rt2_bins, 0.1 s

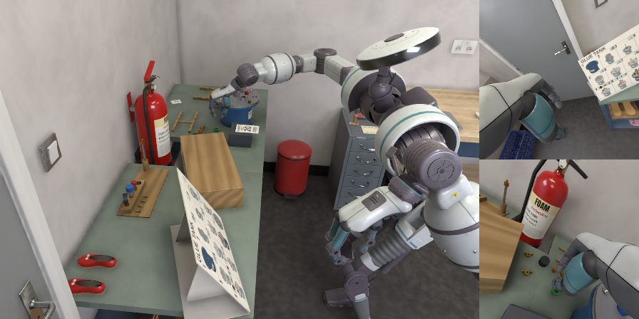R 680 -528 139, 9 -1 -100, 97 -25 9, 4, tips 21 41 153, 24 76 155, 9 54 93. L 417 593 383, 0 0 -100, -97 -26 0, 40, tips 21 -27 153, 30 -88 155, 6 -88 154. Base. Camera 721 1152 1006, -8 -83 -56, -100 7 3

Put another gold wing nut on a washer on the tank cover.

0 139 136 116 129 128 138 246 128 128 128 128 128 128 128 128 128 128 128 128 128 128 128 168 128 128 128 128 128 128 128 128 128 128 128 128
